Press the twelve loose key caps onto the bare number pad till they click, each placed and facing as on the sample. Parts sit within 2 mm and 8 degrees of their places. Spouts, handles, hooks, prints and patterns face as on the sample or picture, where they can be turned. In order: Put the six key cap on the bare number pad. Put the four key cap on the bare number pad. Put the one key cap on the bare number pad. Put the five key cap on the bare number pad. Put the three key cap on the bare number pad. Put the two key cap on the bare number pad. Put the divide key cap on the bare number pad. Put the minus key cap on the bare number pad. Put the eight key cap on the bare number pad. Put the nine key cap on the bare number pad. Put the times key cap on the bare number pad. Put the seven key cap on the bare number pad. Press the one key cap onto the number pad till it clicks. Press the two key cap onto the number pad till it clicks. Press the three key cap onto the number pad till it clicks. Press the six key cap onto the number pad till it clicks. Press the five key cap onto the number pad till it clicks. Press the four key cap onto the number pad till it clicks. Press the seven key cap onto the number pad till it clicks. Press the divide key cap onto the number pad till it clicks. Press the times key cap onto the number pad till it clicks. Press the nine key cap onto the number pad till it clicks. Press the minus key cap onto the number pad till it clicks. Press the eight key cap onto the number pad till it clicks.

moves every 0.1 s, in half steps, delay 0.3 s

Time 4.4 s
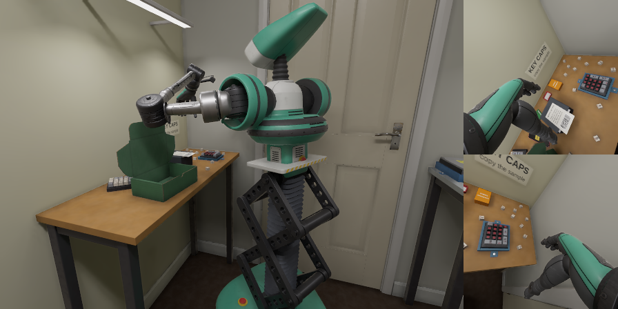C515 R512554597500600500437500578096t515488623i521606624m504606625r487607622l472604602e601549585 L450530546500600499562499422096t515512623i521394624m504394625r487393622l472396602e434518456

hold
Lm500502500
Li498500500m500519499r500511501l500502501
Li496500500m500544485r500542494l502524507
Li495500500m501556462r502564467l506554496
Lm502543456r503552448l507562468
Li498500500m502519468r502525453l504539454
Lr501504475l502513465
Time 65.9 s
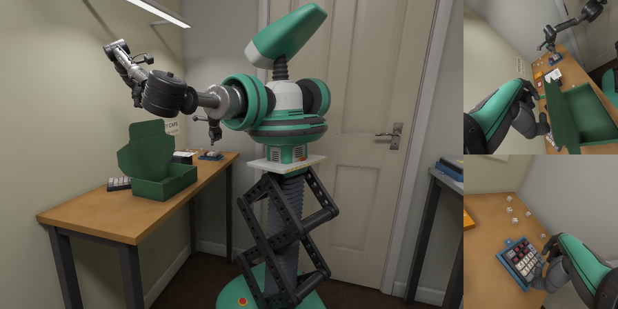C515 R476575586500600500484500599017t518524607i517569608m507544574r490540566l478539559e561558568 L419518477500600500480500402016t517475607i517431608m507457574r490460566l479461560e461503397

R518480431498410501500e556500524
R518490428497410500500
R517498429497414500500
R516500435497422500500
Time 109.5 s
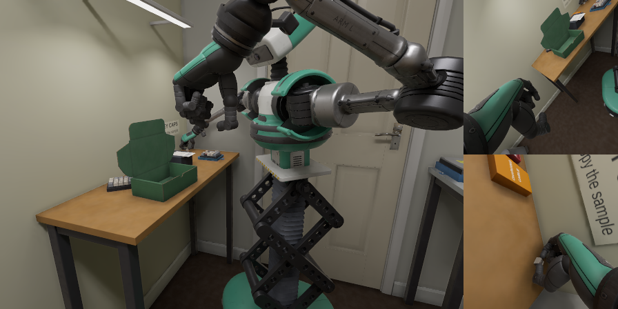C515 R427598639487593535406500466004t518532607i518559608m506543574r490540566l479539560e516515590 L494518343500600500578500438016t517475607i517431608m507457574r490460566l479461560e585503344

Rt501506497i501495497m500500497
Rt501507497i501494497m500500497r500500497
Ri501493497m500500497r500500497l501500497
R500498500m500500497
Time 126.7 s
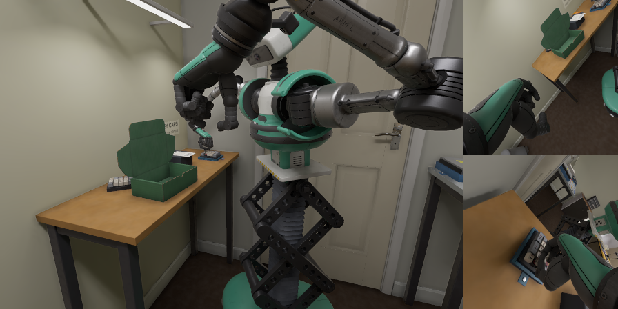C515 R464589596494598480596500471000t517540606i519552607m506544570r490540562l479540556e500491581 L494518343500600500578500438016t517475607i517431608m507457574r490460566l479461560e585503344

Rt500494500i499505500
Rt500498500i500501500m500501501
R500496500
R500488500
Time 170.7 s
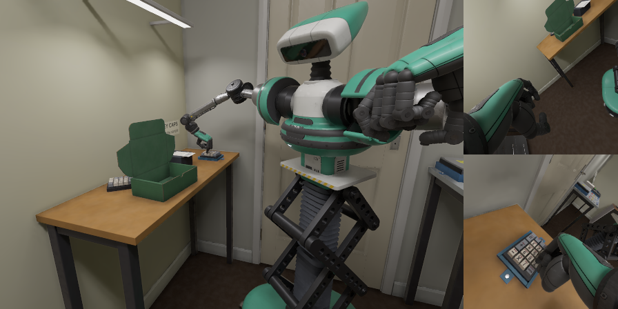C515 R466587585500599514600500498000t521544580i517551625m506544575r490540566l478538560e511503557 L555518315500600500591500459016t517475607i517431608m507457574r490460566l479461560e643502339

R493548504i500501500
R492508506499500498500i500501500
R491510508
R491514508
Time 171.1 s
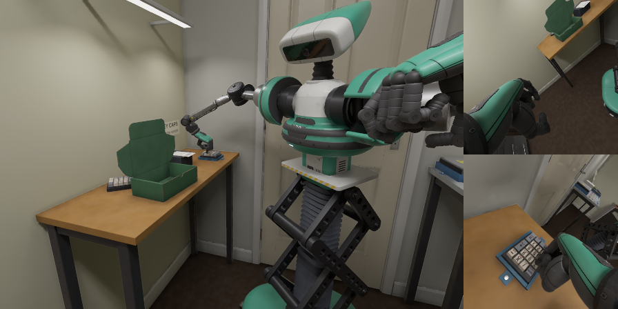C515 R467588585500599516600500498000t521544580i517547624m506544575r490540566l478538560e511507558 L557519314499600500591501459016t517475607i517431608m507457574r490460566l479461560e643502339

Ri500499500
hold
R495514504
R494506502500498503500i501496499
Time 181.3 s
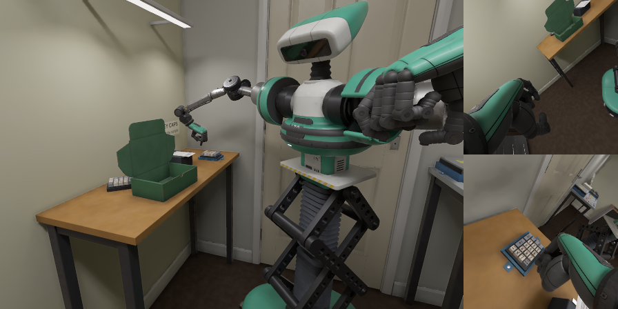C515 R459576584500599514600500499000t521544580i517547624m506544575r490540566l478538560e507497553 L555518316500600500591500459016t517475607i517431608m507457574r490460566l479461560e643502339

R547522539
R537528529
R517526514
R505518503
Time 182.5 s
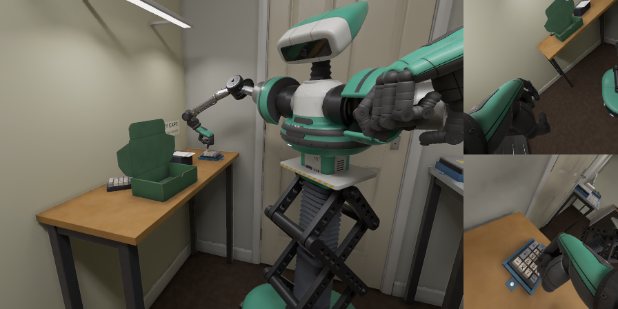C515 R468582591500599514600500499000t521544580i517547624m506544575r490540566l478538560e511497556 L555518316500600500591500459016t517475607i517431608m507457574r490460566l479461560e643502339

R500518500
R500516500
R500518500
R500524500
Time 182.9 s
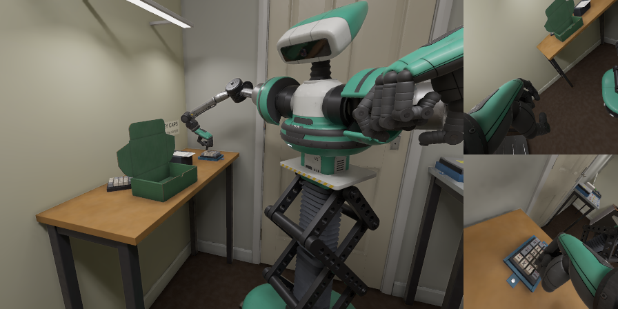C515 R466585590500599514600500499000t521544580i517547624m506544575r490540566l478538560e510501557 L555518316500600500591500459016t517475607i517431608m507457574r490460566l479461560e643502339

R500530500
R500540500
R498542501
Ri500503501
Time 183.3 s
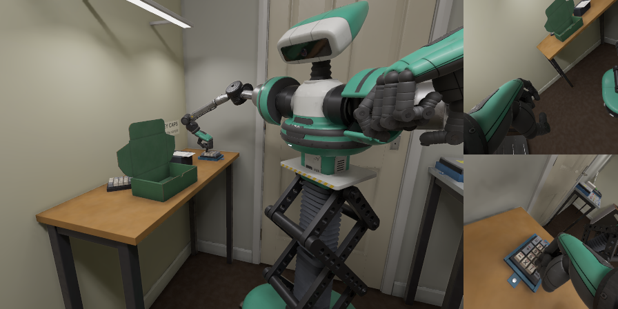C515 R467587590500599515600500499000t521544580i518545624m506544575r490540566l478538560e510505557 L556518315500600500591500459016t517475607i517431608m507457574r490460566l479461560e643502339

R492508506499500498500i499506502
Ri499507502
Ri499504501
Ri499505502
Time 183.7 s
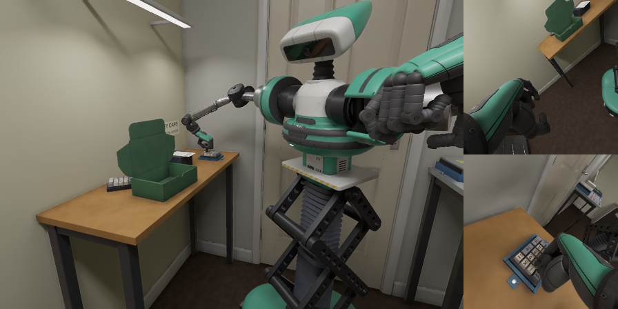C515 R467587590500599515600500498000t521543581i518545623m506544575r490540566l478538560e511507557 L556519315499600500591501459016t517475607i517431608m507457574r490460566l479461560e643502339

Ri499503501
R501508502
R500506503i499505502
Ri499506502
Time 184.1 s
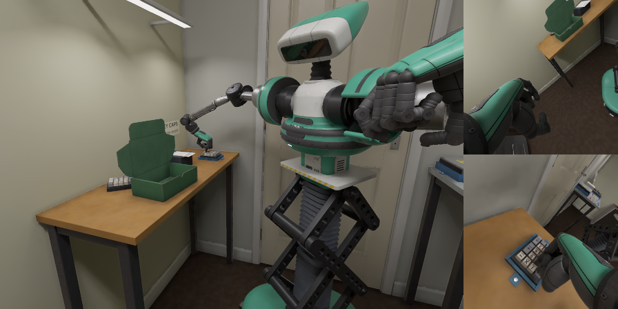C515 R466587590501599515600500498000t521544580i517546624m506544575r490540566l478538560e510506557 L556518315500600500591500459016t517475607i517431608m507457574r490460566l479461560e643502339

R501504502
R503502500
R501500502
R500492500
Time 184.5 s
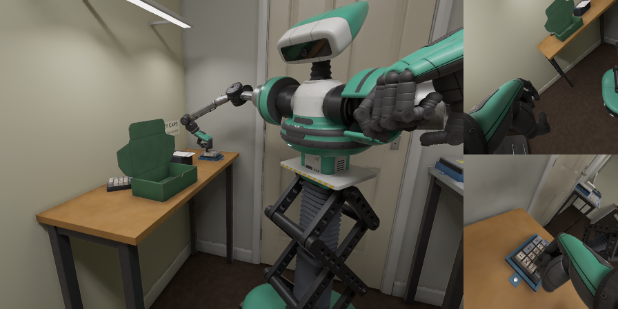C515 R466587590500599515600500499000t521544580i517548624m506544575r490540566l478538560e510505557 L555518315500600500591500459016t517475607i517431608m507457574r490460566l479461560e643502339

R500482500
R499464498i500501500
R499450496i500497499
R487446485498500501500
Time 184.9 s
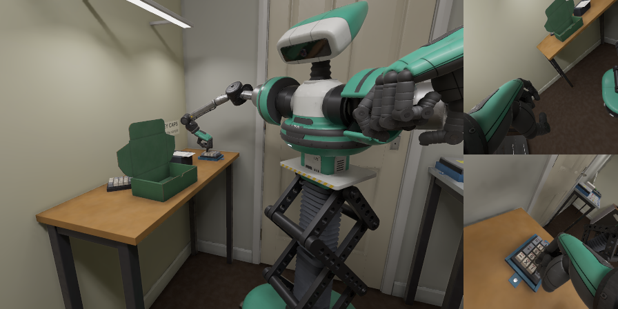C515 R466586591501599515600500498000t521544580i517552626m506544575r490540566l478538560e510503557 L555518316500600500591500459016t517475607i517431608m507457574r490460566l479461560e643502339

R469456469i500497499
R464472465
R470490470499500498500i500499500e481504487
R482498484
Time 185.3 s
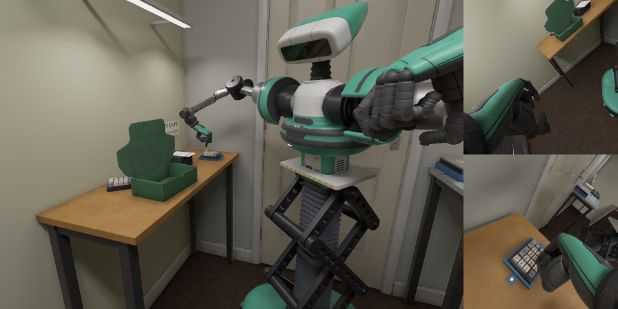C515 R463576587500599514600501499000t521544580i517549625m506544575r490540566l478538560e510497555 L555518315500600500591500459016t517475607i517431608m507457574r490460566l479461560e643502339

R492500494
hold
hold
hold
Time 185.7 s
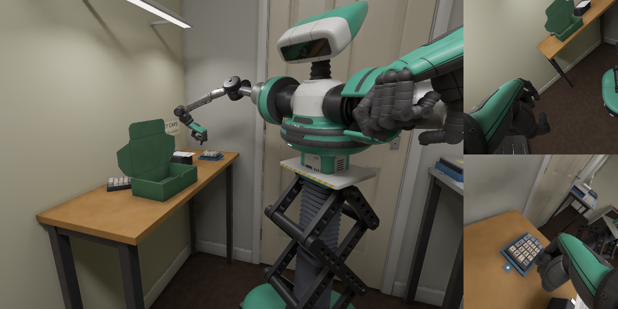C515 R459575583501599514600500499000t521544580i517548625m506544575r490540566l478538560e507498553 L555518316500600500591500459016t517475607i517431608m507457574r490460566l479461560e643502339

R509500495493500501500
R521500488486498501500
R539500475473498502500
R556498467462500501500
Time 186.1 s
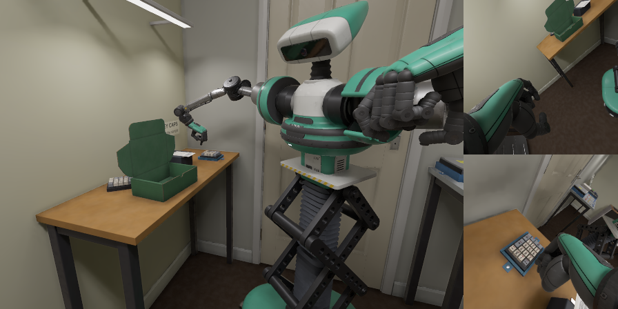C515 R459575583500599513600500499000t521544580i517548625m506544575r490540566l478538560e508498554 L555518316500600500591500459016t517475607i517431608m507457574r490460566l479461560e643502339

R571500460450500499500
R577506455445500499500
R577520455443500500500
R569536458443500500500
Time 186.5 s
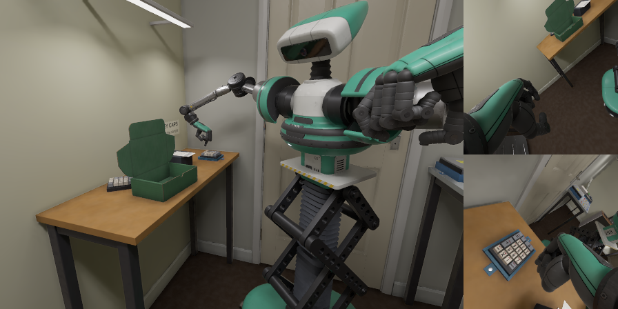C515 R469575576499599488600501499000t521544580i517548625m506544575r490540566l478538560e515491557 L555518316500600500591500459016t517475607i517431608m507457574r490460566l479461560e643502339

R554556471446498500500
R533566483452498501500
R518560493463500499500
R506544498476500499500
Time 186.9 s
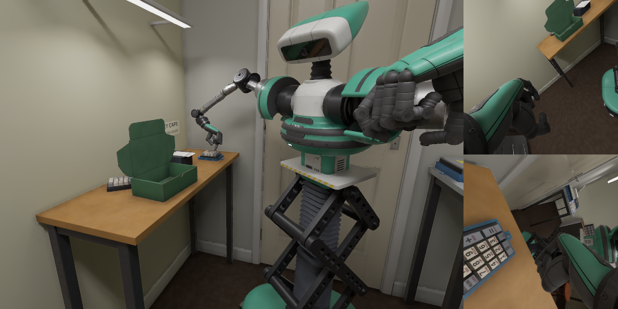C515 R483581567499588452600501499000t521544580i517548625m506544575r490540566l478538560e520491560 L555518315500600500591500459016t517475607i517431608m507457574r490460566l479461560e643502339

R503522500487500500500
hold
hold
R500500500
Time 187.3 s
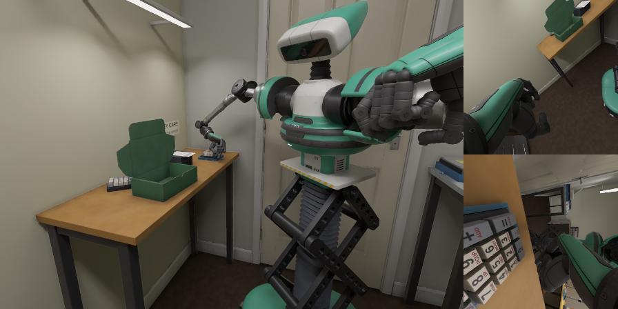C515 R485590565499576436600500499000t521544580i517548625m506544575r490540566l478538560e518502561 L555518316500600500591500459016t517475607i517431608m507457574r490460566l479461560e643502339

hold
R500492500502500499500
R500476500
R499452498513500500500
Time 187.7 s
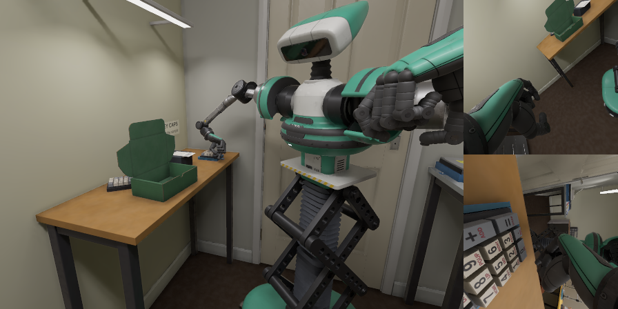C515 R486590565499576435600501499000t521544580i517548625m506544575r490540566l478538560e518502561 L555518315500600500591500459016t517475607i517431608m507457574r490460566l479461560e643502339

R499428496531500500500
R499410493546500499500
R500406490553500498500
R495422491546500499500
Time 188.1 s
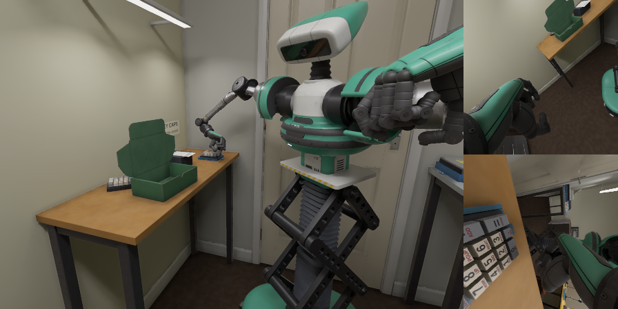C515 R485582565499582443600501499000t521544580i517548625m506544575r490540566l478538560e520492560 L555518316500600500591500459016t517475607i517431608m507457574r490460566l479461560e643502339

R491448495533500499500
R490476500517500499500
hold
hold
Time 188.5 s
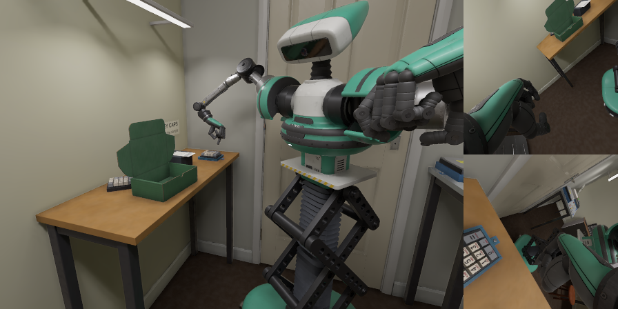C515 R485567565499596471600500499000t521544580i517548625m506544575r490540566l478538560e524475554 L555518315500600500591500459016t517475607i517431608m507457574r490460566l479461560e643502339

R500500500
hold
hold
Rt500501508i499509502m500500504r500500501
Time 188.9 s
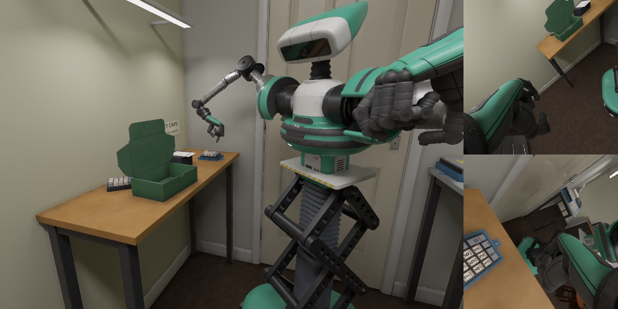C515 R484567565500597474600500499000t521544580i517548625m506544575r490540566l478538560e524474554 L555518316500600500591500459016t517475607i517431608m507457574r490460566l479461560e643502339

Rt498492529i499528504m499501520r500498513l501499505
Rt496468543i501544503m498522542r499507537l500501526
Rt495449535i503543500m498555545r497544553l497525546
Rt497454516i501532495m499554530r498562542l493559539
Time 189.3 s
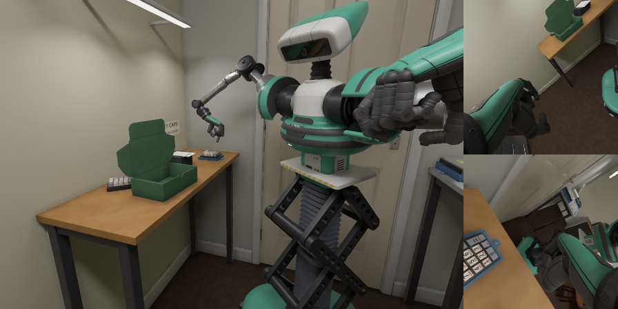C515 R484566565500597474600500499000t520544590i516557627m506543581r490539569l478538561e524474554 L555518316500600500591500459016t517475607i517431608m507457574r490460566l479461560e643502339

Rt498471500i504517496m500538509r499553519l493561518
Rt499487498m500519500r500531501l498539498
Rm500509499r500513498l501514495
Rt500497500l501508496
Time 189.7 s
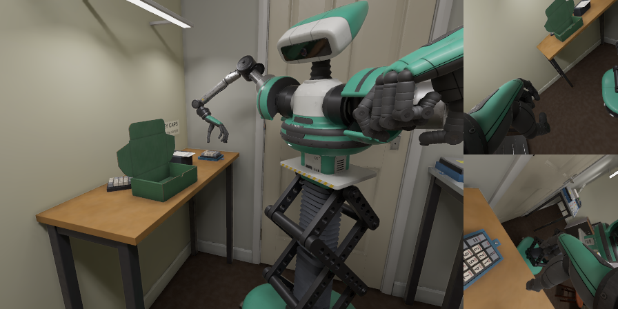C515 R484566565500597474600500499091t516494624i518603625m504597626r488593624l472587609e524474554 L555518316500600500591500459016t517475607i517431608m507457574r490460566l479461560e643502339

hold
hold
hold
hold
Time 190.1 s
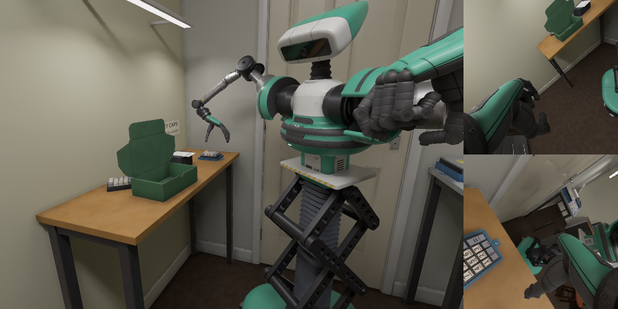C515 R484566565500597474600500499096t515488623i521606624m504606625r488606622l472604603e524474554 L555518316500600500591500459016t517475607i517431608m507457574r490460566l479461560e643502339

hold
hold
hold
hold
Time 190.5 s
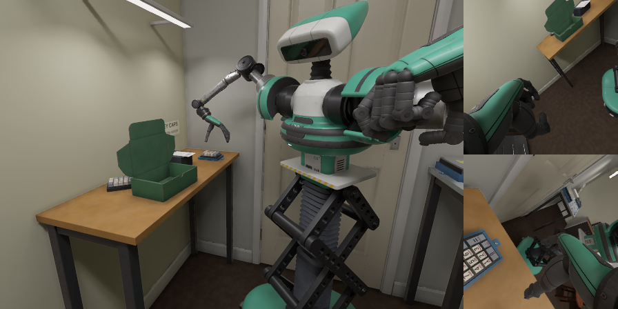C515 R484566565500597474600500499096t515487623i521606624m504606625r488606622l472604602e524474554 L555518316500600500591500459016t517475607i517431608m507457574r490460566l479461560e643502339

hold
hold
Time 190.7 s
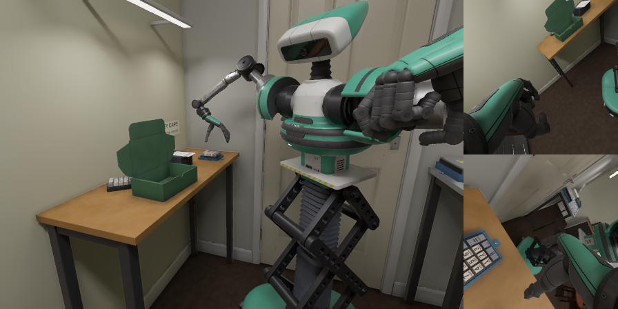C515 R484566565500597474600500499096t515487623i521606624m504606625r488606622l472604602e524474554 L555518316500600500591500459016t517475607i517431608m507457574r490460566l479461560e643502339

hold
hold
hold
hold
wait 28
done
